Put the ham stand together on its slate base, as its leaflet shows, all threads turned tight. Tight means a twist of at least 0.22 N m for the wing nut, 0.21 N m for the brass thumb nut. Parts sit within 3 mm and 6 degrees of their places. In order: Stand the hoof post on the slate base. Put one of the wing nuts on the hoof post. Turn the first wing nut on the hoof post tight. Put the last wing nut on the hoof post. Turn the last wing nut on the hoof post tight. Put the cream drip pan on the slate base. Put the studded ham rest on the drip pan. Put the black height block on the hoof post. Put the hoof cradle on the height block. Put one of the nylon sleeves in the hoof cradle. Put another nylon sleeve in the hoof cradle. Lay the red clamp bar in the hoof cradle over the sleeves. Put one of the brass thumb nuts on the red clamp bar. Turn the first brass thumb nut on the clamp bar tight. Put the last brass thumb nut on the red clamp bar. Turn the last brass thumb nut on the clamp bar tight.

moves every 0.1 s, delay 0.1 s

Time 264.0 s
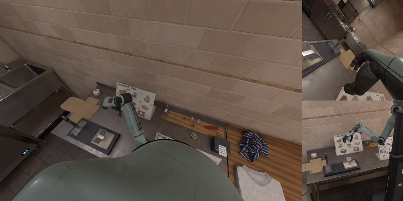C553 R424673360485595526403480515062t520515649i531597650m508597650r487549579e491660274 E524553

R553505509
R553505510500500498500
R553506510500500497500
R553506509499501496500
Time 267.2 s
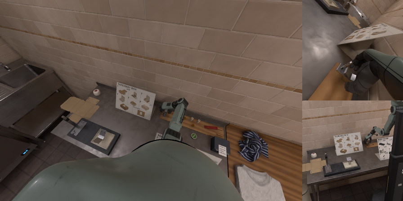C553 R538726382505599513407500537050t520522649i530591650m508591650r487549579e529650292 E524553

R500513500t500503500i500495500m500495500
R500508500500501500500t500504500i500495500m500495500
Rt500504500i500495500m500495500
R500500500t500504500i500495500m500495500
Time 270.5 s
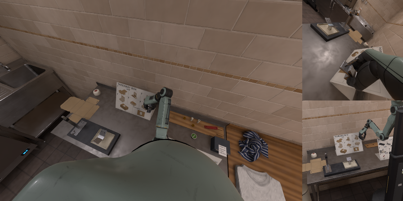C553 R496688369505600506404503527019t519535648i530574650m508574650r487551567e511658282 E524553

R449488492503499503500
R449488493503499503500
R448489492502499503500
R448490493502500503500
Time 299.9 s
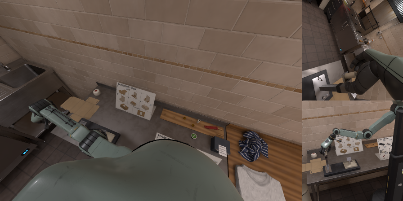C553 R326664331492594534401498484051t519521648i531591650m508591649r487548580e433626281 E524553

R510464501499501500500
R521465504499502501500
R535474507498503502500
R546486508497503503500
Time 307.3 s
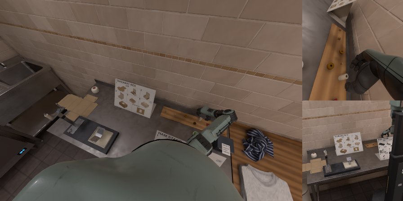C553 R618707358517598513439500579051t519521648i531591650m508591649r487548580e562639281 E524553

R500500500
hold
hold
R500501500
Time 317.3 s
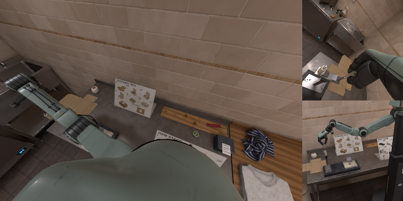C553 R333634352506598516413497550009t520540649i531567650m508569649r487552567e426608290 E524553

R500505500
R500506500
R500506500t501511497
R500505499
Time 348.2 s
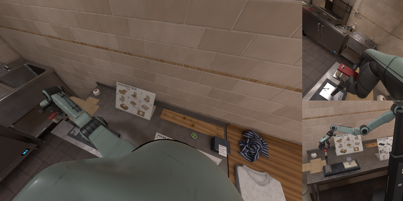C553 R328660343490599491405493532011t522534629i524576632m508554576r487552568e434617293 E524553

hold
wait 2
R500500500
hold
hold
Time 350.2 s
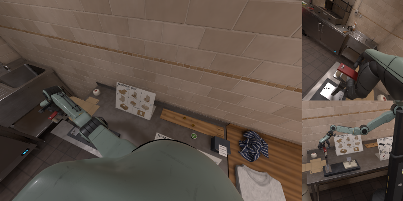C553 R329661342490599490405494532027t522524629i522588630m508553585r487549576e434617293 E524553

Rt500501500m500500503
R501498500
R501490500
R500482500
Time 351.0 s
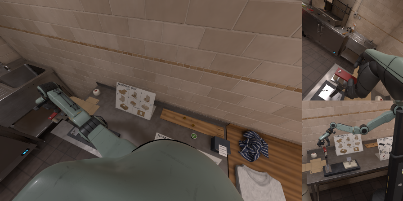C553 R328652343489599491405493532025t522525629i522587630m508553589r487549579e433616293 E524553

hold
hold
Rt500499502i500501504m500500502
Rt501493510i500510513m499502516
Rt500480518i503524519m498515540
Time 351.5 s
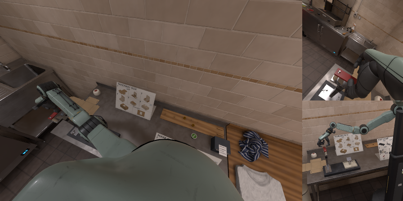C553 R328652343490599491405493532026t522525630i522588633m508553590r487549579e433615294 E524553

Rt498470517i504532514m499551555
Rt499469508i507525505m501567543
Rt498481501i506512500m502556519
Ri504504500m502527502
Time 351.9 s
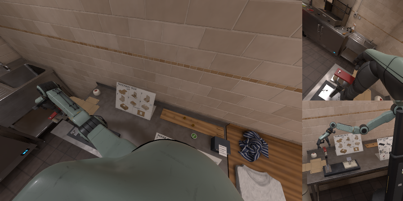C553 R328652343490599491405493532104t521492649i528623650m507608650r487549579e433615294 E524553

Rt498498499m501510499
Rt499500500i501498501m501500500
R506500503501500500500t499503501i501495500m500495500
R515499509502500500500t500507501i500493500m500491500
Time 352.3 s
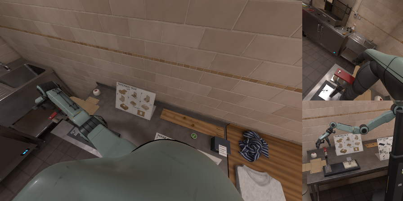C553 R329652343490599491405493532115t520487648i530623650m509623650r487549579e433615294 E524553

R526498516503500501500t500510501i500491500m499489500
R536498522504500501500t500511500i500491500m500489500
R543498524504500501500t500510500i500490500m500489500
R546499525505500501500t500511500i500489500m500489500
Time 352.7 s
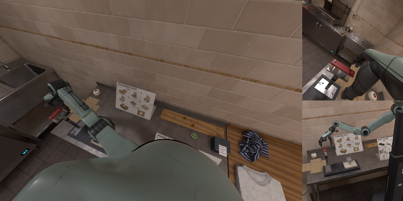C553 R341651351488599497406490531092t520500649i531611650m508610650r487549580e440623295 E524553

R548501524505500501500t500511500i500489500m500489500
R549502523505501501500t500511500i500490500m500495500
R550502523505501500500t500508500i500496500m500495500
R550503522504500500500t500503500i500497500
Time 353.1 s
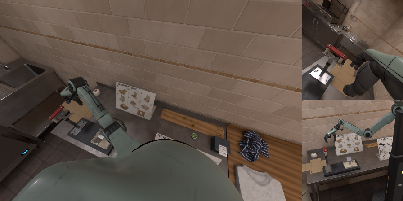C553 R363651361486599506406485531067t520513649i531598650m508599650r487549580e453633296 E524553

R550503522504501500500t500498500i501500500m500499500
R550503521505501499500t500505500i500496500m500497500r500500499
R550503521505501499500t500501500i500499500m500499500r500499500
R550503520504501499500t500503500i500498500m500498500
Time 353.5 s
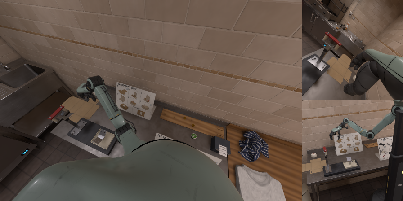C553 R384652371485598513407482531061t520516649i531596650m508596650r487549579e465641297 E524553

R550503519504501499500t500499500i500501500m500501500r500500501
R551503520504501499500
R551503519504501499500
R551504518504501499500
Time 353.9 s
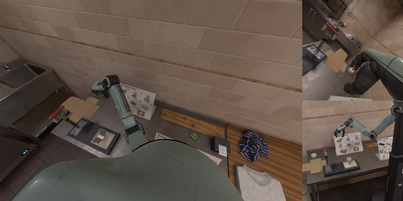C553 R407653380486597520407480531061t520516649i531596650m508596650r487548580e477646297 E524553

R550503518504501499500
R550504518504501499500
R551503518504502499500
R551503518504502498500
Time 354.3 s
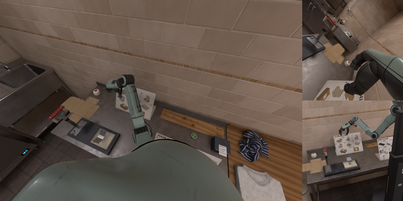C553 R430655388487595527408479531061t520516649i531596650m508596650r487548580e487649297 E524553

R551504517503502498500
R550504517503502498500
R550504517503502498500
R551503517503503498500
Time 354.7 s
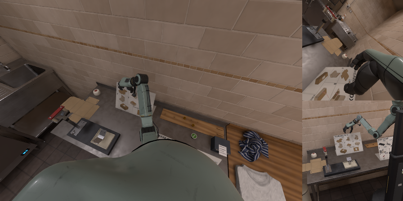C553 R452656396490594532408479533061t520516649i531596650m508596650r487548580e497650298 E524553

R551503517502503498500
R551504515502503498500
R552505514502503497500
R552506513501503497500
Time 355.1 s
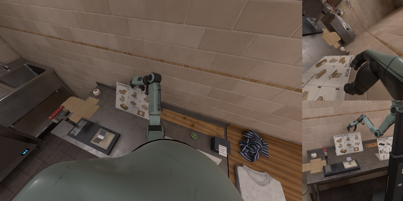C553 R475658403494593536409480536061t520516649i531596650m508596650r487548580e506649299 E524553

R551506510501504498500
R552507508500504498500
R552509504499504498500
R552511501499505498500
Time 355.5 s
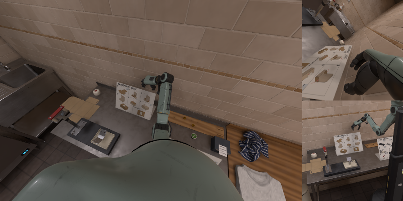C553 R499661407498593536410482541061t520516649i531596650m508596650r487548580e515647301 E524553

R551514496499505499500
R550516492498505499500
R548519487497505500500
R546521483496505501500
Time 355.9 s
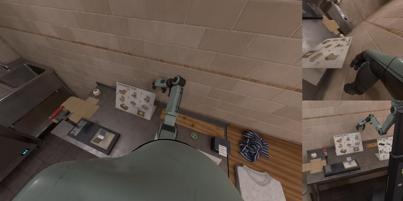C553 R521668405501594534413484547061t520516649i531596650m508596650r487548580e523647299 E524553

R545523480496505501500
R543524479495506501500
R541524477494506501500
R541524476494506501500
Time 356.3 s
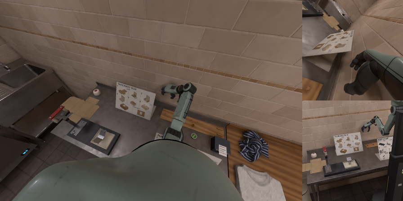C553 R541678395501596528418485555061t520516649i531596650m508596650r487548580e530649293 E524553

R542524477494506501500
R542524478493505502500
R543523479493505502500
R543523479493506501500
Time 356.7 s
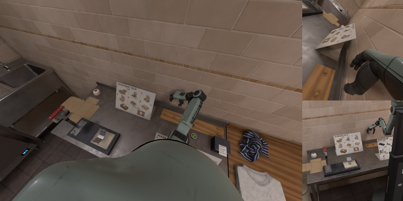C553 R560689385500598518423488563061t520516649i531596650m508596650r487548580e537649289 E524553

R543523478493506501500
R543522477493505502500
R539524478494504502500
R533526481495503501500
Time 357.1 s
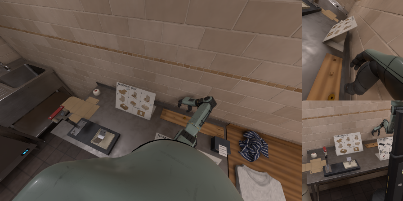C553 R579700374497600508429492570061t520516649i531596650m508596650r487548580e546646288 E524553

R523525487496502500500
R511521494
R503514498
R500506500500501500500
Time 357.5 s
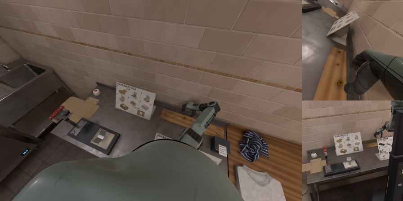C553 R586710369496600504431495572061t520516649i531596650m508596650r487548580e553641289 E524553

hold
hold
R500501500
R499506500e499507500
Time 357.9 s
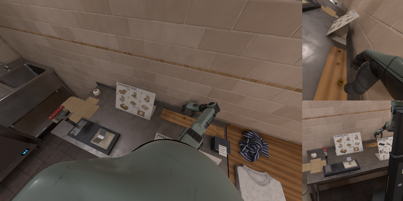C553 R587711369496600504431495573061t520516649i531596650m508596650r487548580e553641289 E524553

R499514500e499516499
R500520500e499521500
R501522500e500521500
R501520500e500521500
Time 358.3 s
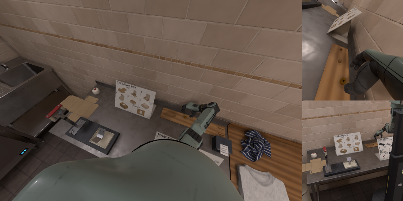C553 R587711369496600504431495573061t520516649i531596650m508596650r487548580e553640289 E524553

R500514500e499517500
hold
hold
hold
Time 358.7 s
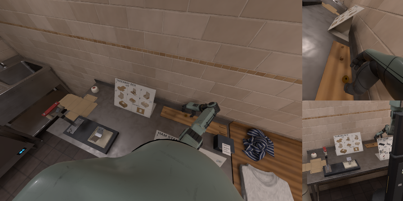C553 R587710369496600504431495573061t520516649i531596650m508596650r487548580e553642289 E524553

hold
R500502500
R500508499t500504500i500496500m500496500
R501513499t500505500i500495500m500495500
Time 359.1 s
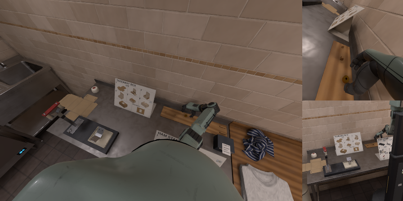C553 R587711369496600504431495573061t520516649i531596650m508596650r487548580e553641289 E524553

R501516500500500499500i500495500m500495500
R500517500t500504500i500495500m500495500
R500516500t500504500i500494500m500495500
R500513501t500504500i500494500m500495500
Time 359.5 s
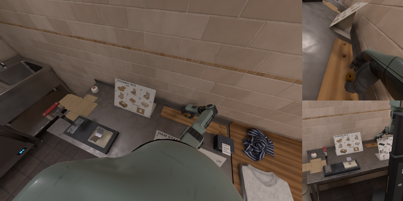C553 R587719369497600503431495573049t520521649i531590650m508590650r487548580e554640290 E524553

R500507500t500504500i500494500m500495500
Rt500505500i500494500m500495500
Rt499505500i500494500m500495500
Rt500505500i500494500m500495500
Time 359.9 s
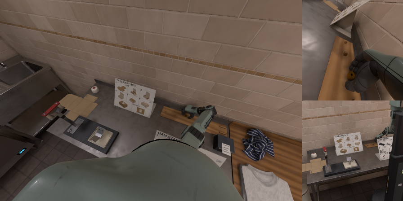C553 R587721369497600504431495573038t520525649i531582650m508583650r487548580e555639291 E524553

Rt500506500i500494500m500495500
Rt500506500i500494500m500495500
Rt500506500i500494500m500495500
Rt500507500i500494500m500495500
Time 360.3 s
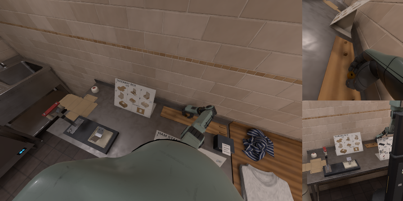C553 R587721369497600504431495573026t520531649i531575650m508577650r487548580e555639291 E524553

Rt500507500i500494500m500495500
Rt500502499i500498499m500495500
Rt500507498i499496499m500498499r500500499
Rt501513496i499494497m500496497r500500496
R500500500t501519495i498492497m500494496
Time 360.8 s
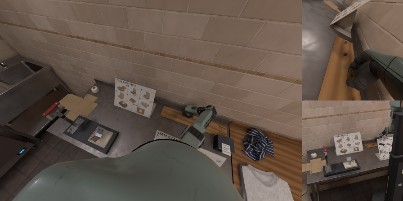C553 R587721369497600504431495573019t520534649i531571650m508573650r487549580e555639291 E524553

Rr500500496
R500498500r500500497
R500491500t502516496r500500497
R499482501500499500500r500500497
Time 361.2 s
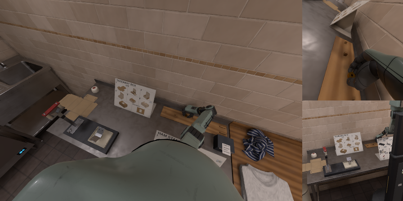C553 R587720369497600504431495573017t519535649i531570650m508574649r487549574e555639291 E524553

R492474505501497501500m499493498r500501497
R483468510501494501500
R474465515501491501500r500501497
R467464518502489501500
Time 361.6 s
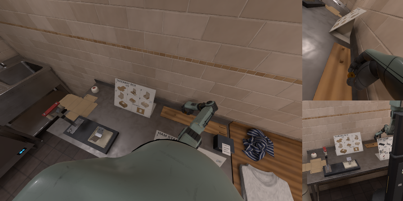C553 R582708372496600505427494568017t519535649i531570650m508574650r487549571e552641290 E524553

R464464519502488500500m500493497r500501497
R463465519502488500500
R462466520503489500500
R461467520504490499500r500501499
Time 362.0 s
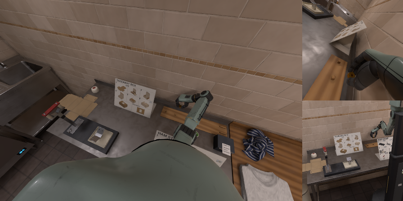C553 R566692380496600508416492553017t519535649i531570650m508573650r487551568e546642295 E524553

R460469520504491497500
R460470522505492497500
R460472524506495497500
R460473525507497496500
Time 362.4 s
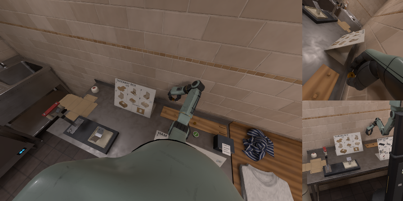C553 R549679390499599514409493542017t519535649i531570650m508573650r487551567e539641300 E524553

R460474525507498496500
R459475525507499497500
R458476524507500498500
R456478522507501498500
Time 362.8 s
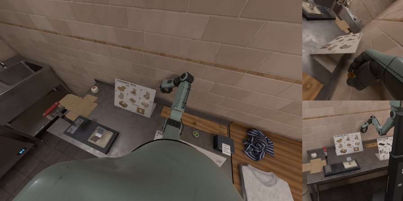C553 R531667402505597524408495539017t519535649i531570650m508573650r487551567e530641305 E524553

R454479520507501498500
R453480516506500499500
R451482512504499500500
R449485509502499500500
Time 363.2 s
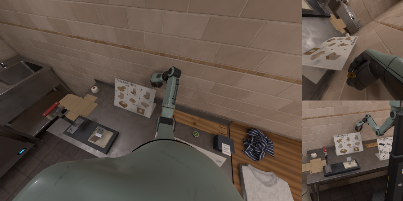C553 R510658411508594533408494539017t519535649i531570650m508573650r487551567e521641308 E524553

R448487505501499500500
R447489502500498500500
R446490498499498500500
R447491495498497501500
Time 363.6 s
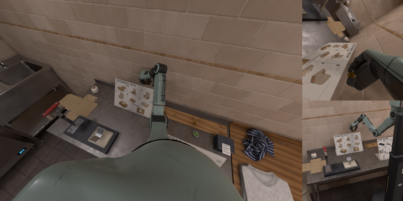C553 R487653413508594533407494537017t519535649i531570650m508573650r487551567e510640311 E524553

R447493493497497501500
R447494491497497501500
R448494488496497500500
R448494486496497500500
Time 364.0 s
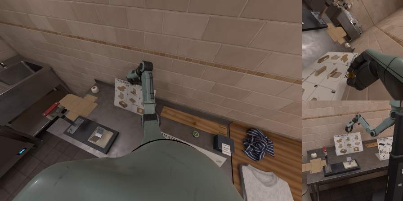C553 R463650409506596529406495534017t519535649i531570650m508573650r487551567e499638313 E524553

R448494485496497501500
R449494483496497501500
R450493482496497501500
R450493482496496501500
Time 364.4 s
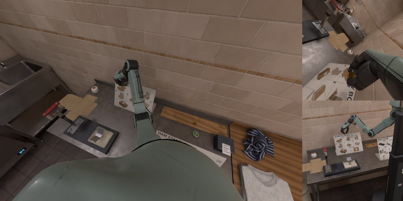C553 R440647402504597523405497530017t519535649i531570650m508573650r487551567e488636313 E524553

R450493481496496501500
R451494479496497501500
R451493479497497501500
R451492479497497501500
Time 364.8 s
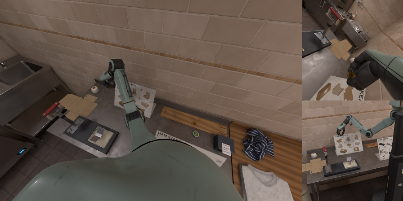C553 R418645393503598517403498525017t519535649i531570650m508573650r487551567e477632313 E524553

R451493479496497501500
R451492480496497501500t503516496
R451492480497498501500
R451492480497498502500
